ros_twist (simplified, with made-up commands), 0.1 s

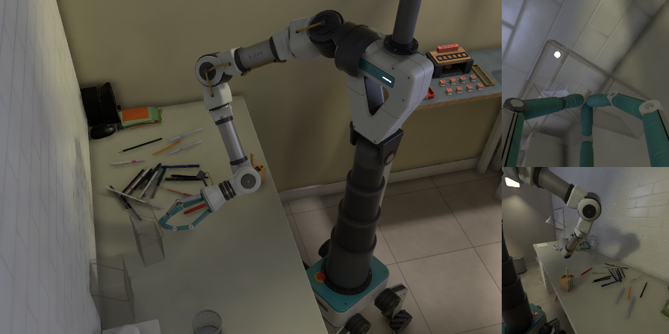R 584 -301 141, 92 -28 -28, -26 8 -96, 2, tips 0 -9 199, 6 4 199, -4 4 199. Base. Camera 1093 723 1554, -44 -53 -72, -77 64 0

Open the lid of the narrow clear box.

twist: {linear: {x: -0.013, y: 0.001, z: 0.067}, angular: {x: 0.16, y: 0.60, z: -0.01}}
gripper: {position: 0.000}
thumb: {thumb_x: 0.000, thumb_y: 0.000, thumb_z: 0.000}
index: {index_x: 0.000, index_y: 0.000, index_z: 0.000}
middle: {middle_x: 0.000, middle_y: 0.000, middle_z: 0.000}
cmd_vel: {linear: {x: 0.000, y: 0.000}, angular: {z: 0.00}}
